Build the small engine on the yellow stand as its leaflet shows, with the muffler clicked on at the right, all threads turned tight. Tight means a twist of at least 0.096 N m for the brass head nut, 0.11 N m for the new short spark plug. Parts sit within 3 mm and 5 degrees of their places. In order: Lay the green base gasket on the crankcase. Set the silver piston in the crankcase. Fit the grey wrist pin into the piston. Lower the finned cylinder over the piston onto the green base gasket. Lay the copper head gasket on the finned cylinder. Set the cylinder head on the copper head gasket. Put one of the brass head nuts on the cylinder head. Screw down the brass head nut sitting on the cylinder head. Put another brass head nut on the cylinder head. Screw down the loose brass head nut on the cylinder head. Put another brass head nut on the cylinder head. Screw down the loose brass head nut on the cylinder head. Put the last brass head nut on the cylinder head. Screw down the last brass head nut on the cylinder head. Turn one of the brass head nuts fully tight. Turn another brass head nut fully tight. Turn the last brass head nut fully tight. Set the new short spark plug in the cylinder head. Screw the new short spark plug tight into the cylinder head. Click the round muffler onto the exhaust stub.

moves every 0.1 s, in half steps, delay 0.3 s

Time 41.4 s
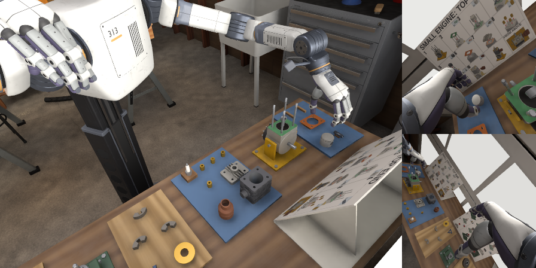C541 R440543341500600500591500458096t515488623i521606624m504606625r487607622l472604602e346533334 L585638408501600498447502585062t515492625i521414625m504414625r488413622l473412610e527594498

L508520502500500500500
L502504500
hold
hold
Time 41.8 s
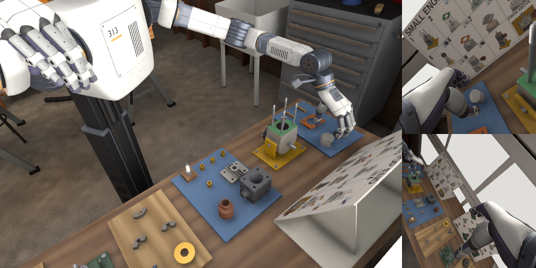C541 R440543341500600500591500458096t515488623i521606624m504606625r487607622l472604602e346533334 L590649409501600498448502585062t515492625i521414625m504414625r488413622l473412610e526596495

hold
L502516500500502500500
L502530500
L500538500
L500532500
L500520500
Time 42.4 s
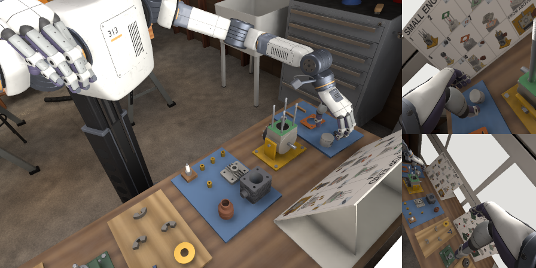C541 R440543342500600500591500458096t515488623i521606624m504606625r487607622l472604602e346533334 L590651409501600498448502586062t515492625i521414625m504414625r488413622l473412610e526597494

hold
hold
hold
Lt501488500i500506500m500505500
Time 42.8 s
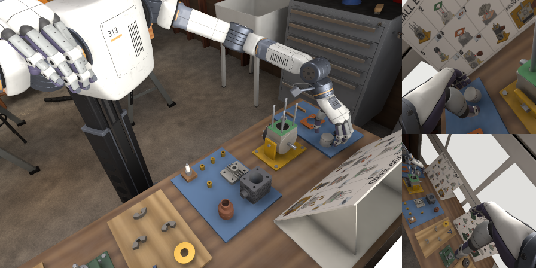C541 R440543341500600500591500458096t515488623i521606624m504606625r487607622l472604602e346533334 L590656409501600498448502586062t515492625i521414625m504414625r488413622l473412610e525599493

Li501504501m499503501
Lt501490500i501504501m499503501
Li500504501m500504501
Li500505500
Li500506500m500505500
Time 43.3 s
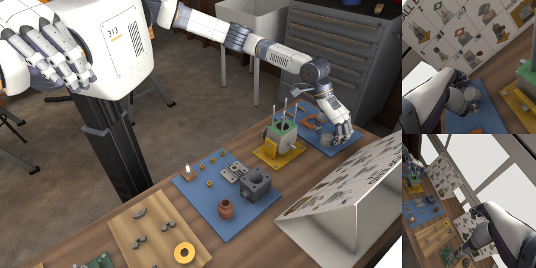C541 R440543341500600500591500458096t515488623i521606624m504606625r487607622l472604602e346533334 L590656409501600498448502586048t516481625i522419626m503418626r488413622l473412610e525599493

Li500506500m500505500
Li500505500m500505500
Li500506500m500505500
Li499506499m500505499
